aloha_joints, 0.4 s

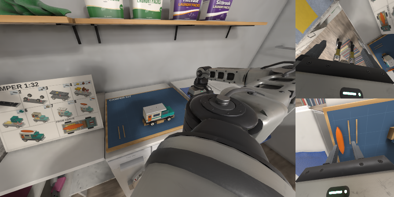R joints 83 126 -100 90 -85 75 -4, 100 -656 67, 0 1 -100, 55 84 1, 41. L joints 133 21 -113 79 -51 94 -129, 457 102 345, 0 0 -100, 0 -100 0, 110. Torso joints 431. Base. Head -58 36. Camera 86 -74 470, 43 -69 -59, -85 -53 0
[2.315, 0.375, -1.966, 1.378, -0.888, 1.638, -2.253, 1.00, 1.450, 2.207, -1.743, 1.573, -1.490, 1.303, -0.074, 0.38, 0.431, 0.000, 0.000, 0.000, -1.012, 0.627]

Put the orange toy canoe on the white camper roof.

[2.315, 0.374, -1.966, 1.377, -0.888, 1.638, -2.253, 1.00, 1.456, 2.193, -1.785, 1.513, -1.487, 1.266, -0.039, 0.38, 0.431, 0.000, 0.000, 0.000, -1.011, 0.628]
